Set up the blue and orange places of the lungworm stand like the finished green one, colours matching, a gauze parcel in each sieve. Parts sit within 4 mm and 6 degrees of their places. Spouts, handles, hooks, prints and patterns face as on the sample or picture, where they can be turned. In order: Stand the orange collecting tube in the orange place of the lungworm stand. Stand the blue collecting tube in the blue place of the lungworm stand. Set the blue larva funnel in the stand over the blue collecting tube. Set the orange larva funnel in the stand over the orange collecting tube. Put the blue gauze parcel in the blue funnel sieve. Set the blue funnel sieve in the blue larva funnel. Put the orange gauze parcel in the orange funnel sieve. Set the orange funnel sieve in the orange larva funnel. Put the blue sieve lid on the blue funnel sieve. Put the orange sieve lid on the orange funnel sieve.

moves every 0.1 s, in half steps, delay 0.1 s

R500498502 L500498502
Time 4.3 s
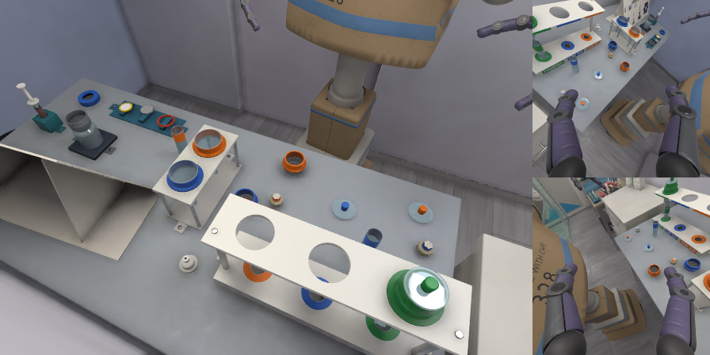C553 R505583432567550445427529438126t500426646i500574647e431577508 L602583372421561502475464590126t500575646i500426647e684530426

B500503502
B501512506
L504498501 B503523513
B504534519
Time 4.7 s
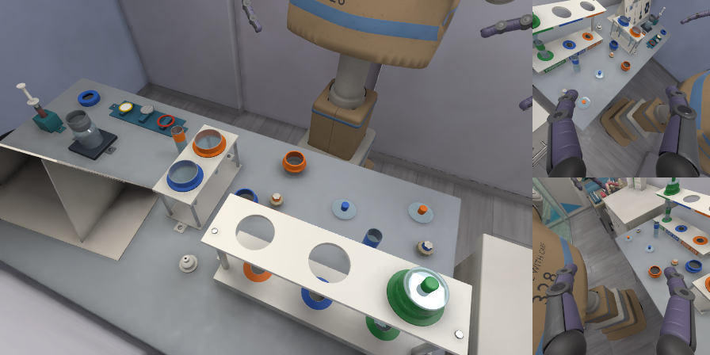C553 R507583430568550446428530437126t500426646i500574647e433577506 L605582371421562501473464590126t500575646i500426647e686530426

B505544524
B506552528
B506558532
B506563535
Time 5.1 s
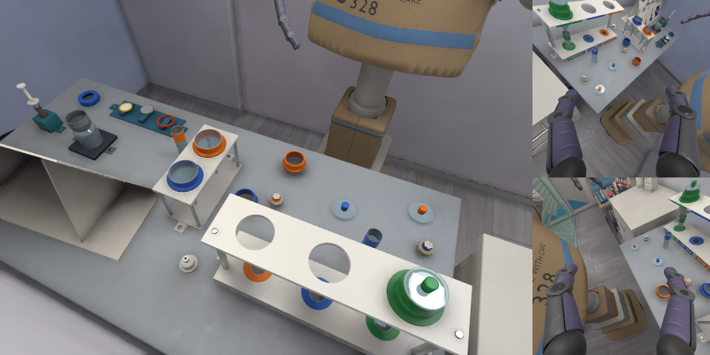C553 R528583412572550452433529431126t500426646i500574647e445577484 L630583361421561495466464587126t500575646i500426647e704530423

B507563535
B507564535
B506562534
B506556531
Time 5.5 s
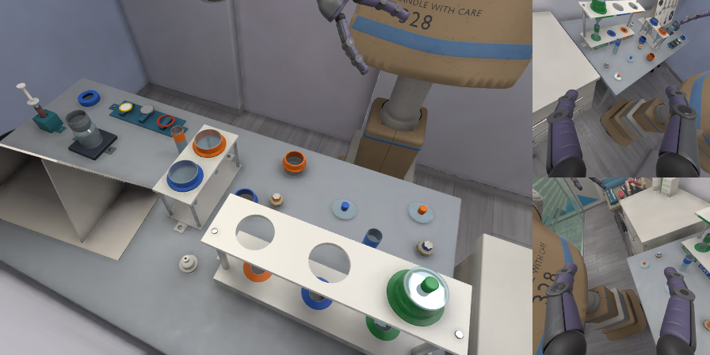C553 R554583394576550459440529426126t500426646i500574647e468577455 L661583353422561487458464583126t500575646i500426647e731530422

B505548527
R493498507 B504540522
B503530516
B502519510
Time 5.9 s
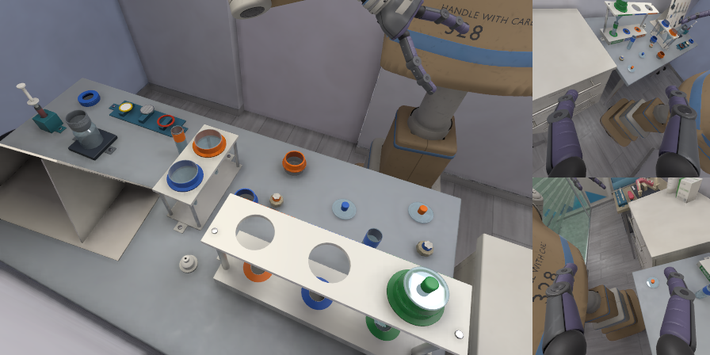C553 R581583379579551466447529420126t500426646i500574647e487577435 L691583347423561480451464579126t500575646i500426647e752530423

hold
hold
hold
hold
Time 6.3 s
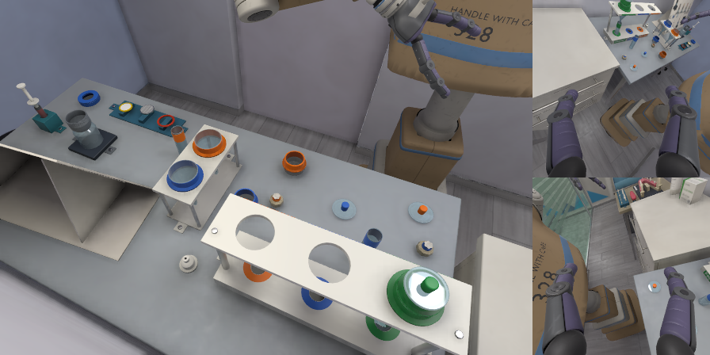C553 R584583378580551467448529420126t500426646i500574647e491577431 L694583347424561480450464579126t500575646i500426647e757529423

hold
R488500498510502497500t500505500i500494500 L504498501
R465502497519506493500t500512500i500488500
R441506498531510490500t500511500i500489500
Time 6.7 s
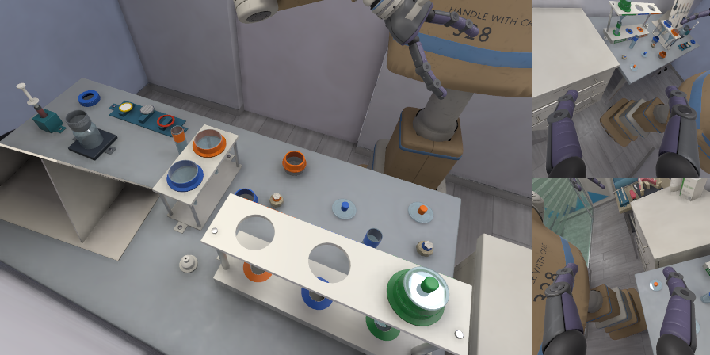C553 R583583377580551468448532421126t500427646i500572647e491577431 L695583347424561480450464579126t500575646i500426647e757530423

R423512500543516488500t500509499i500490499
R410516506551522487500t500507500i500490500
R405518513551528487500t500506500i500489500
R404520521551534487500t500506500i500488500
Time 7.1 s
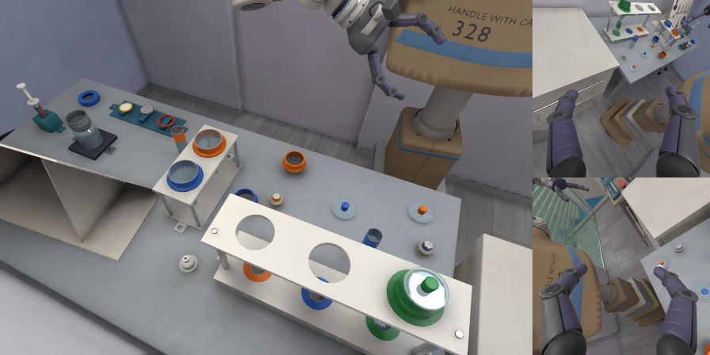C553 R564586377581552474443562446097t500442646i500555647e489576440 L694583347424561480450464579126t500575646i500426647e757530423

R405524529549538487500t500507500i500489500
R410526536545542488500t500507500i500489500
R413528540543544488500t500508500i500489500 L500498502
R415528542539546487500t500508500i500495500e529426595
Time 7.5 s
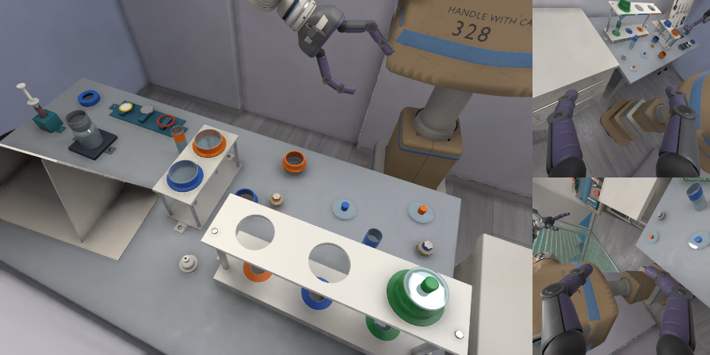C553 R543592383579554469441580490075t500450646i500542647e490569460 L694583347424561480450464579126t500575646i500426647e757530423

R419528543537548487500t500508500i500496500e533440580
R417530545534550485500t500508500e534456572
R417532545532550484500t500498500i500496500e532470558
R419534545530550482500t500505499i500487498e528482547
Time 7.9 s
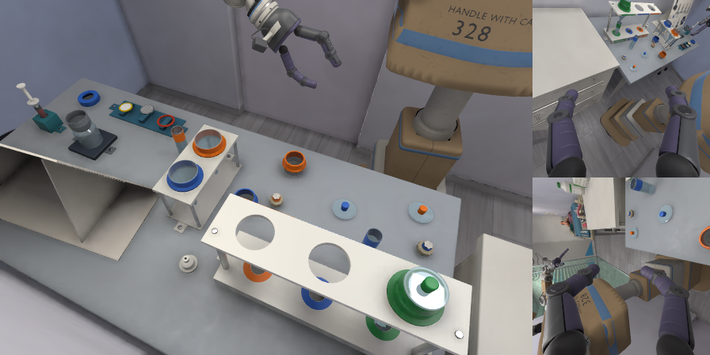C553 R524599392571555456456584532060t500460646i500537647e496555478 L694583347424561480450464579126t500575646i500426647e757529422

R420534547530552482500t500504500i500499500e526490543
R421536545528554480500t500509499i500493498
R423536543525554478500t500501500i500506500
R421538543523554479500
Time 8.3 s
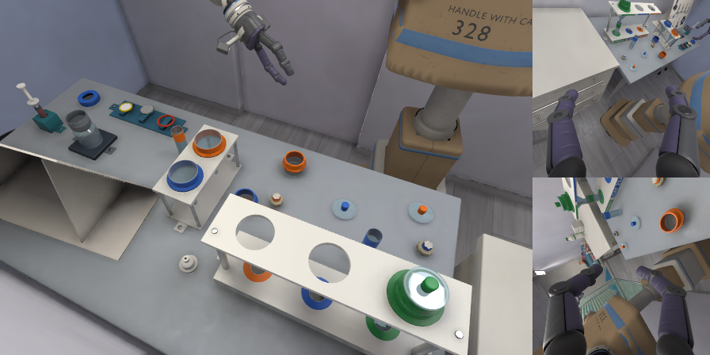C553 R506608402559555441489578562048t500465646i500530646e502553488 L694583347424561480450464579126t500575646i500426647e757529422

R423538541521554477500i500506501
R422538539519554475500
R422540537519556473500
R422542535517556474500
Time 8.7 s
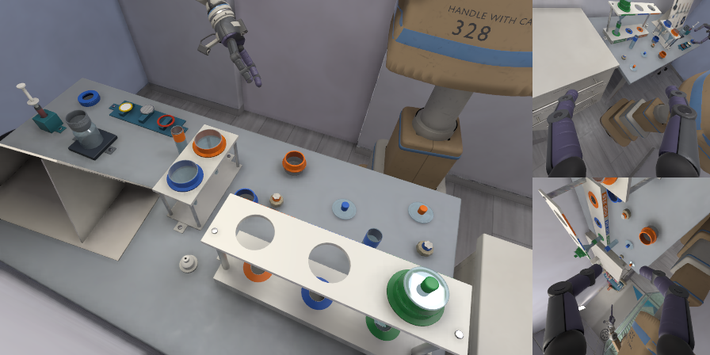C553 R490615409545555430525567569055t500464646i500535646e505556493 L694583347424561480450464579126t500575646i500426647e757529422

R424542532514556472500
R425544528512558470500
R427544524508558473500
R426544520506558471500e503552508
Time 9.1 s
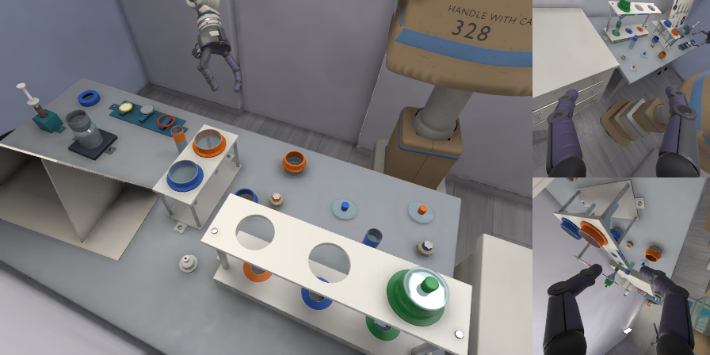C553 R470627417522555420571547552056t500463646i500536646e506563496 L694583348424561480450464579126t500575646i500426647e757529422

R425546514506558469500e500558498
R430548507504558467500e497554494
R434548501500558468500
R442544492498552470500
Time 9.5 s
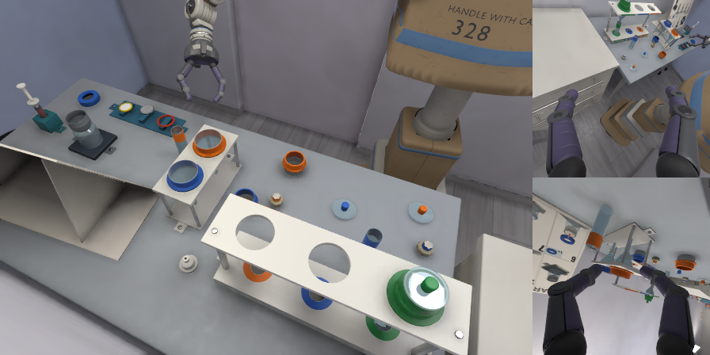C553 R453638420500555416596524515056t500463646i500536646e506575496 L694582348424561479450464579126t500575646i500426647e757529422

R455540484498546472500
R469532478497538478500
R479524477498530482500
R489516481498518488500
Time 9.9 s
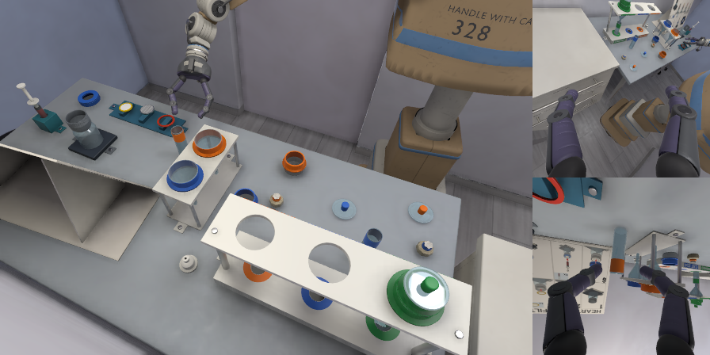C553 R443646416485554417599506486056t500463646i500536646e505585492 L694583348424561480450464579126t500575646i500426647e757529422

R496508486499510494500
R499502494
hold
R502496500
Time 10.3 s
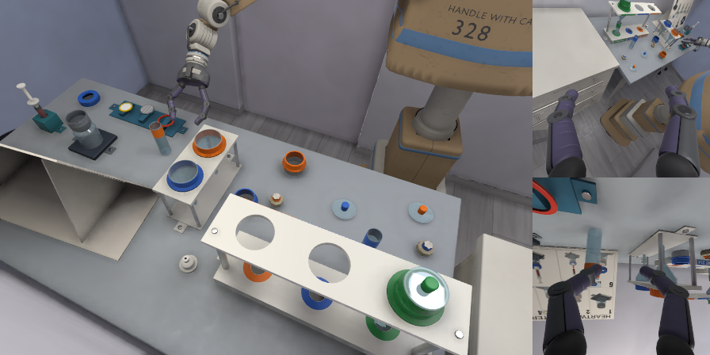C553 R441649413481555418597500477056t500463646i500536646e505588490 L694583347424561480450464579126t500575646i500426647e757529422

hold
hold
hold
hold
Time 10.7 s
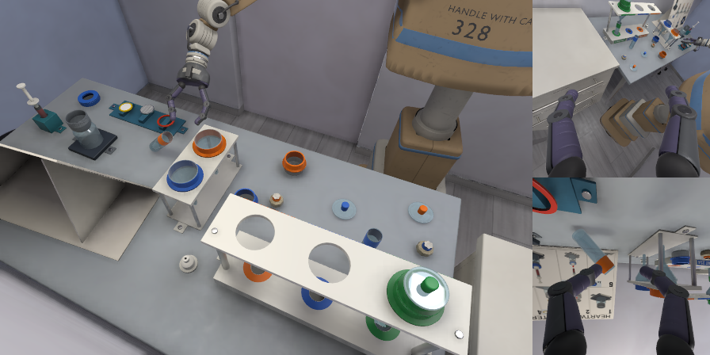C553 R441649413481555418597500477056t500463646i500536646e505588490 L694583347424561480450464579126t500575646i500426647e757529422

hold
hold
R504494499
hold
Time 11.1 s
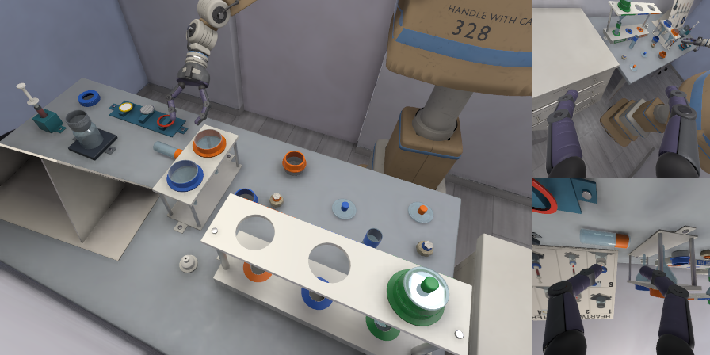C553 R441649413481555418597500477056t500463646i500536646e505588490 L694583347424561480450464579126t500575646i500426647e757529422

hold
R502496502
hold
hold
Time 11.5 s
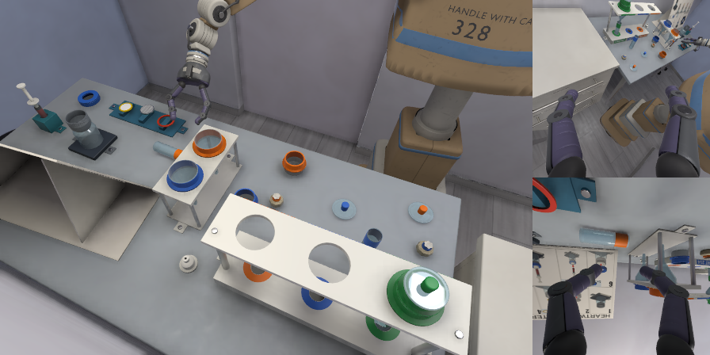C553 R442649413481555418597500477056t500463646i500536646e505588491 L694583347424561480450464579126t500575646i500426647e757529422

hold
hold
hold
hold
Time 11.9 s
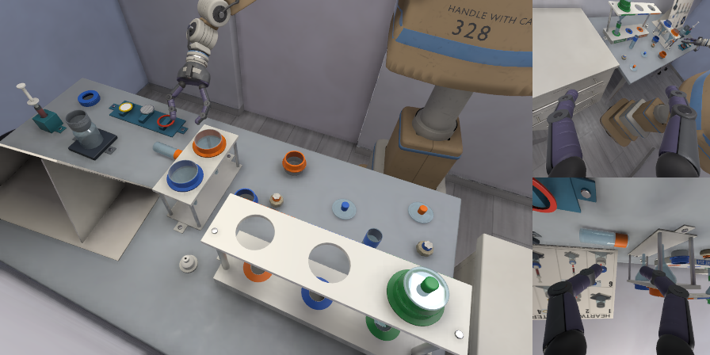C553 R442649413481555418597500477056t500463646i500536646e505588491 L694583348424561480450464579126t500575646i500426647e757529422

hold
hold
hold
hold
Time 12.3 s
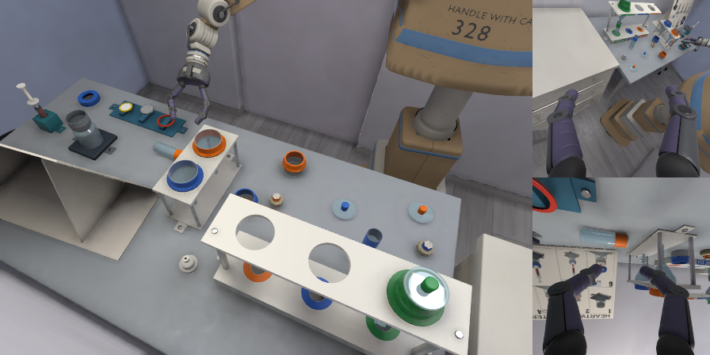C553 R442649413481555418597500477056t500463646i500536646e505588491 L694583348424561480450464579126t500575646i500426647e757529422

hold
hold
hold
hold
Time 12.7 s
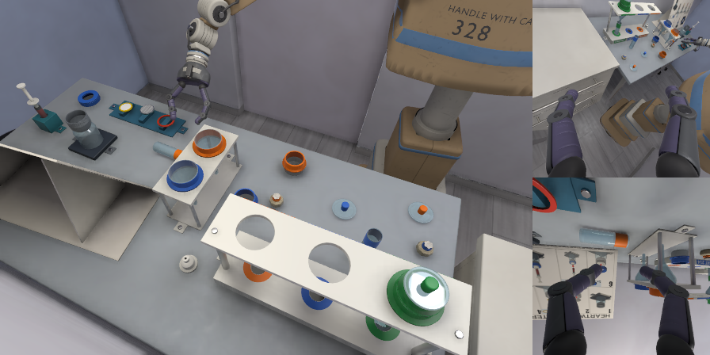C553 R442649413481555418597500477056t500463646i500536646e505588491 L694583348424561480450464579126t500575646i500426647e757529422

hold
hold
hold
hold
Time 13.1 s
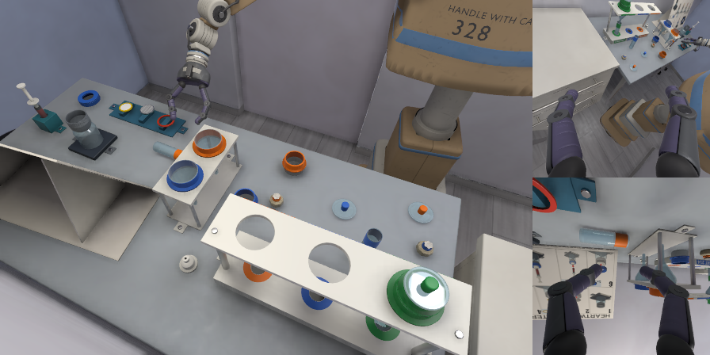C553 R442649413481555418597500477056t500463646i500536646e505588491 L694583348424561480450464579126t500575646i500426647e757529422

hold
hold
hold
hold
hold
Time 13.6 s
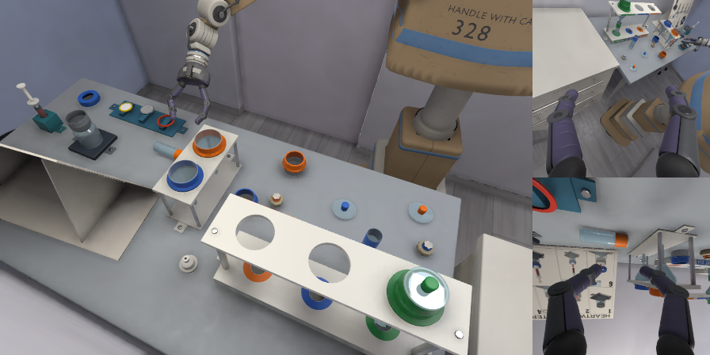C553 R442649413481555418597500477056t500463646i500536646e505588491 L694583348424561480450464579126t500575646i500426647e757529422

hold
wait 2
B499496500
B498486500
B496474500
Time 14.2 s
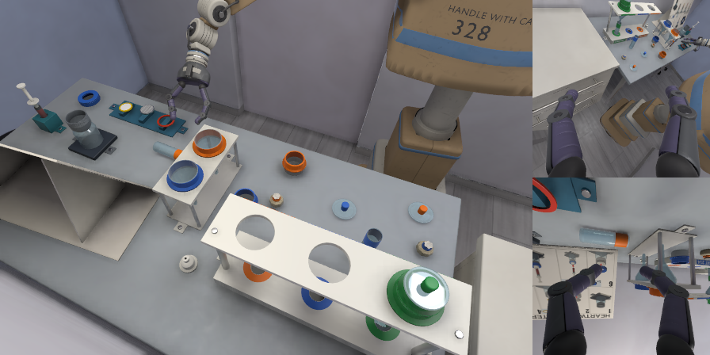C553 R442648413481555419597500477056t500463646i500536646e504588491 L694583348424561480450464579126t500575646i500426647e757529423

B495465500
B495465500
B495470500
B497483500
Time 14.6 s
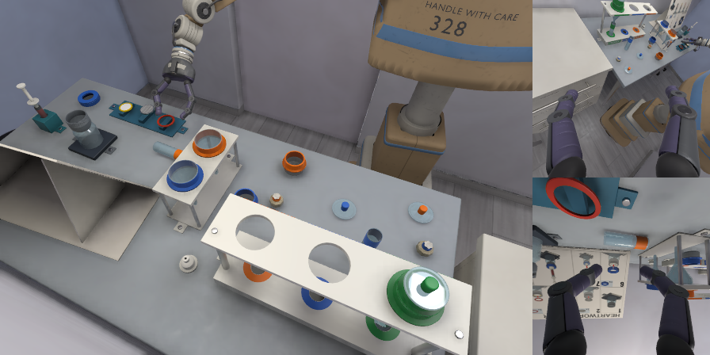C553 R428649419481555418597500477056t500463646i500536646e492588496 L680582353424561480450464579126t500575646i500426647e744529428

hold
hold
hold
hold
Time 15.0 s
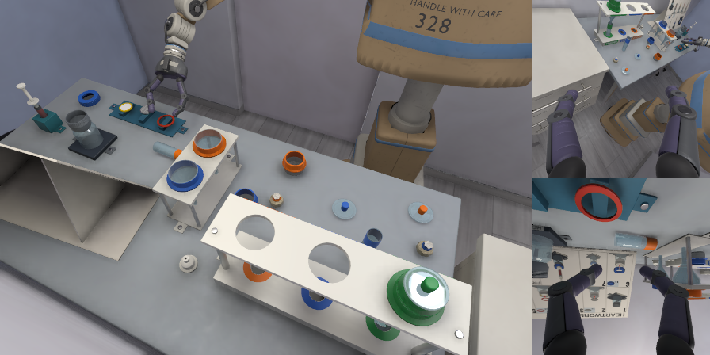C553 R425648421481555419597500477056t500463646i500536646e488588499 L678583355423561479450464579126t500575646i500426647e740530430

hold
hold
hold
hold
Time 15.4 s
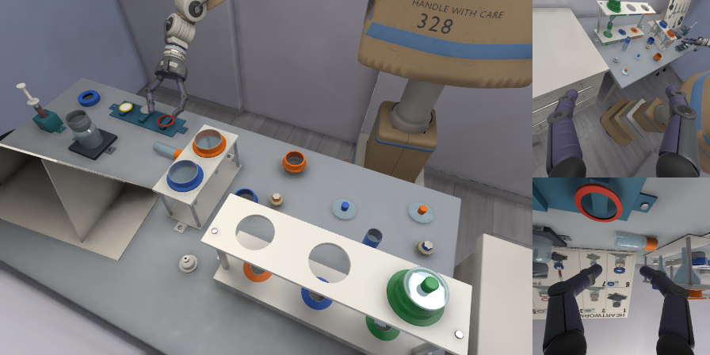C553 R425649421481555418597500477056t500463646i500536646e488588498 L677583355424561480450464579126t500575646i500426647e740529430

R507492495507500507500
R511490488516500516500
R516488482527500525500
R519484475536500529500
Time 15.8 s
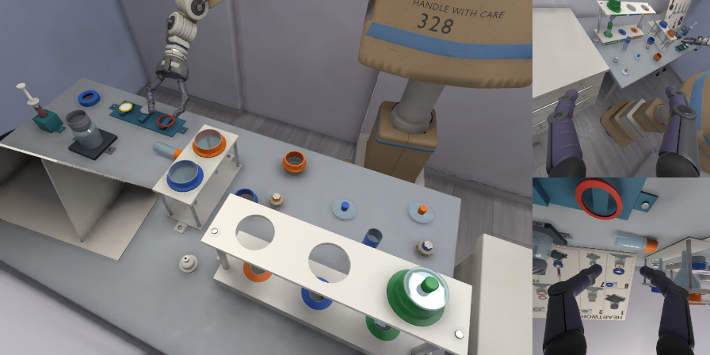C553 R426648420478558422597507478056t500463646i500536646e489586500 L677583355424561480450464579126t500575646i500426647e740529430

R524478469547498532500
R526474466555496531500
R525472462562492524500e451460434
R521472461563490516500
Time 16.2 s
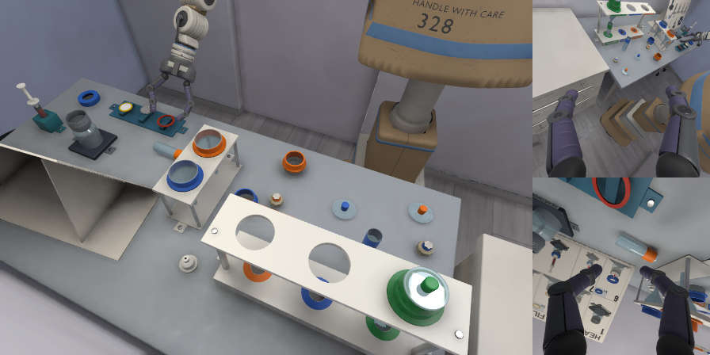C553 R430644414463574444593535487056t500463646i500536646e485578498 L677583355424561479450464579126t500575646i500426647e740529430

R517470459564486512500
R515472462565482505500
R512480468556478499500
R512488468548474496500
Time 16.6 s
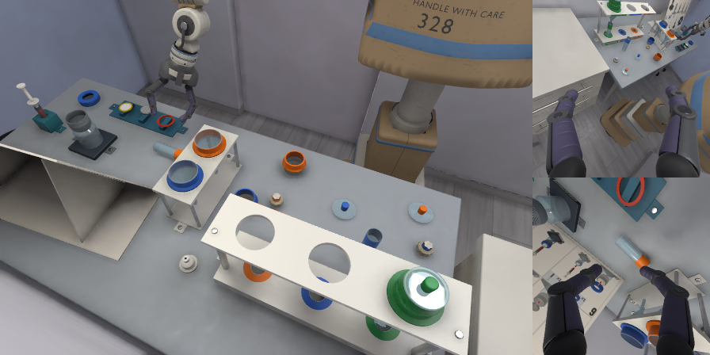C553 R433640407460588474589544512056t500463646i500536646e474570473 L677583355424561480450464579126t500575646i500426647e740529430

R506496473544470496500e498462391 Le500500502
R501506478544460498500
R495514478540452501500
R497534480539448503500
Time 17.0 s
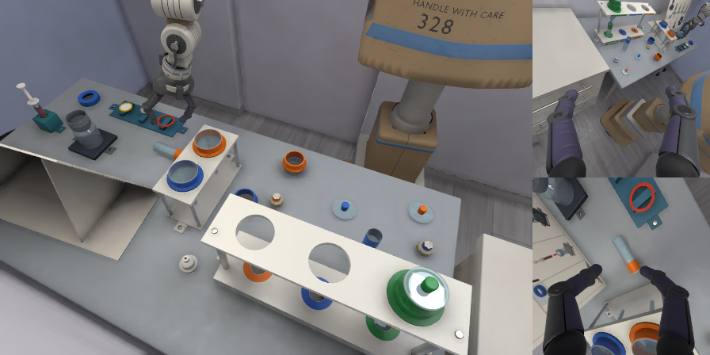C553 R435639401464593501581530551056t500463646i500536646e472563449 L677583355424561479450464579126t500575646i500426647e740529430

R494540487537450503500
R493542493533456502500
R493540495526464501500
R496536497518472498500
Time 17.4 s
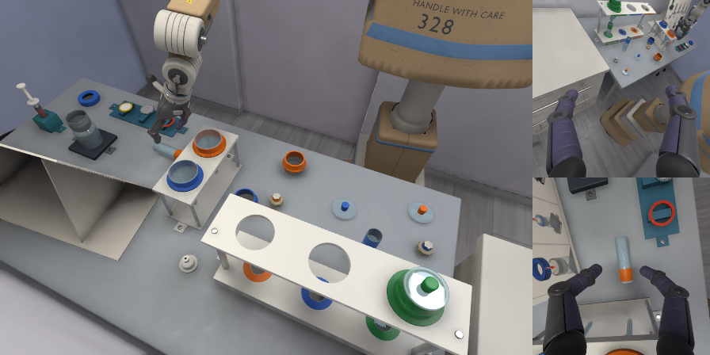C553 R433648397461591513555512583056t500463646i500536646e475565434 L677583355424561480450464579126t500575646i500426647e740529430

R496530501514480496500
R496520503508490497500
R498510502504496497500
R500502502
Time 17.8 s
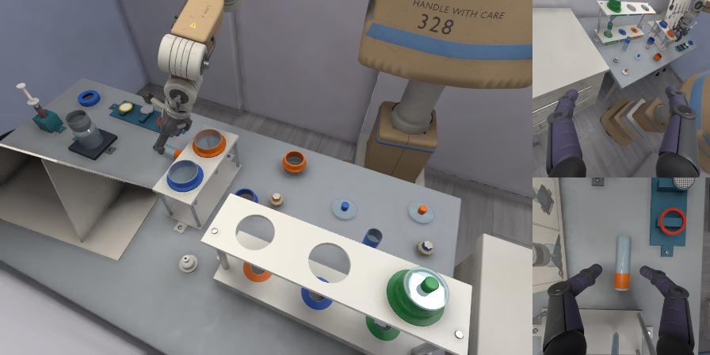C553 R432655397461590517542501591056t500463646i500536646e477569428 L677583355424561480450464579126t500575646i500426647e740529430

hold
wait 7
R501498504
hold
R501498504
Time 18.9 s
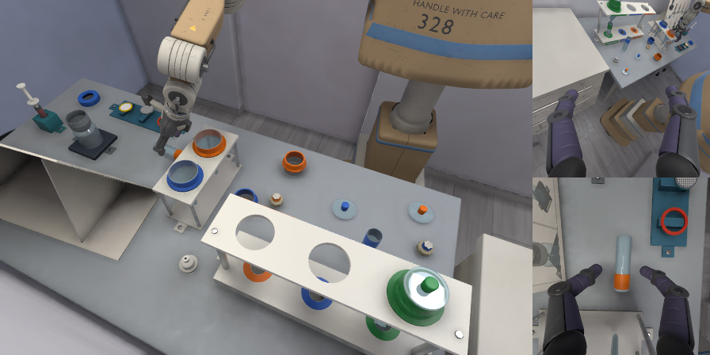C553 R432656397461590518542500591056t500463646i500536646e478569428 L677583355424561480450464579126t500575646i500426647e740529430

hold
hold
R499512506t500505500i500495500
R495526509
R491534509500502500500t500505500i500495500
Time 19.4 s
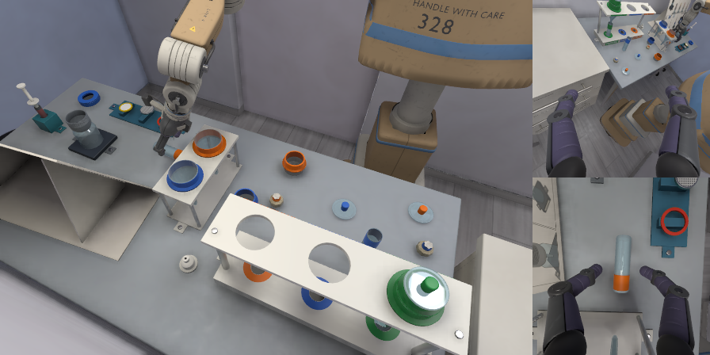C553 R431657397461590518542500591054t500464646i500535647e478570428 L677583355424561480450464579126t500575646i500426647e740529430

R493538507t500505500i500495500
R497532504t500505500i500495500
R501522504t500505500i500495500
Rt500505500i500495500
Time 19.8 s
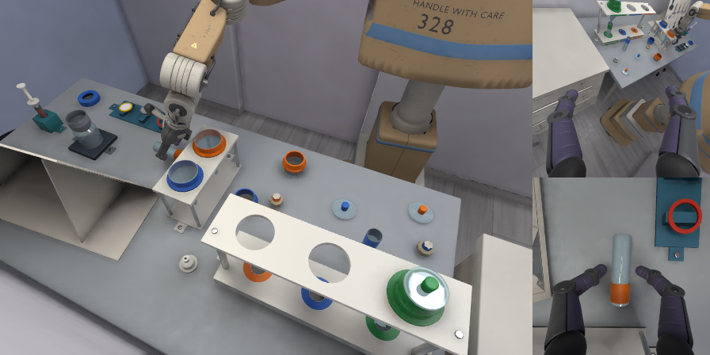C553 R430665399461590519542500591041t500471646i500529647e479575426 L677583355424561480450464579126t500575646i500426647e740529430

R502500502t500504500i500495500
Rt500504500i500495500
Rt500504500i500495500
Rt500499500i500498500
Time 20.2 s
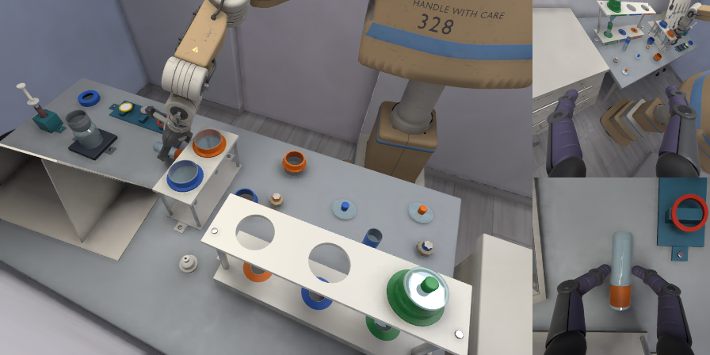C553 R430667399461590518542500591031t500476646i500524647e479576426 L677583355424561480450464579126t500575646i500426647e740529430

R500496502t500504499i500493498
Rt500509497i500486495
Rt500514495i500481493
R502494502
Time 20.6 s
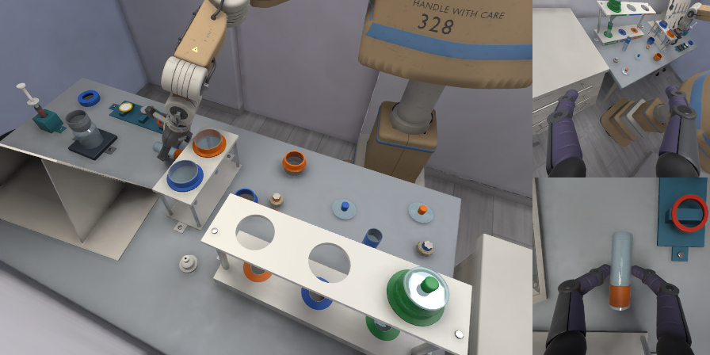C553 R430667399461590518542500591027t500478646i500521646e479576426 L677583355424561480450464579126t500575646i500426647e740529430

R502482502t500513496
R502464502498502502500
R504440499491508507500
R509422495483516512500
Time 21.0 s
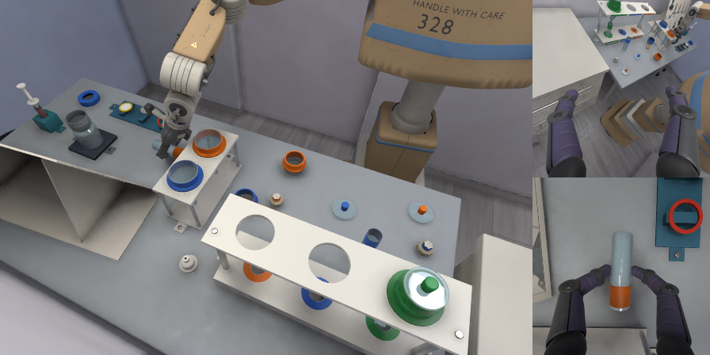C553 R430665399461590518542500591025t500479646i500520646e478573427 L677583355424561480450464579126t500575646i500426647e740529430

R517408490476520513500
R526402482471520512500e488458546
R535402475467522510500e493454541
R545408474465522507500e498452533
